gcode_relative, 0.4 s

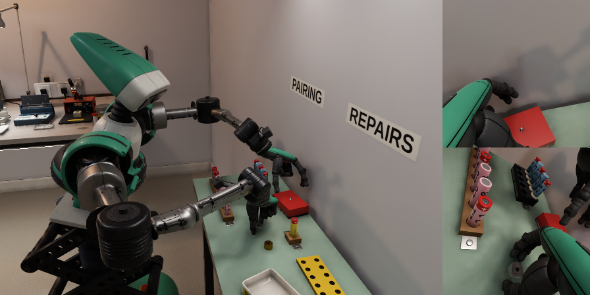R 507 -192 814, 0 -1 -100, 37 93 -1, 36, tips 15 22 124, 23 72 125, 6 74 125, -10 40 65, -21 39 59. L 628 -91 884, 15 -45 -88, -95 -31 -1, 83, tips 15 1 125, 24 -99 126, 6 -96 125, -10 -41 66, -21 -39 59. Base. Camera 368 -998 1402, 5 92 -39, 100 -5 -1

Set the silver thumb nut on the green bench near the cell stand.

T1 G91 G1 X0.0 Y-0.4 Z1.0 A0.0 B0.0 C0.0 S15.5
T1 M100 (thumb) 0.4 1.5 -0.7
T1 M100 (index) 0.6 -4.0 -0.6
T1 M100 (middle) 0.2 -3.8 -0.7
T1 M100 (ring) 0.1 0.0 -1.7
T1 M100 (little) 0.1 0.3 -2.2
T2 G91 G1 X-0.2 Y-0.8 Z-6.7 A0.0 B0.0 C0.0 S87.3
T2 M100 (thumb) -0.1 4.0 -0.1
T2 M100 (middle) 0.0 -2.3 0.4
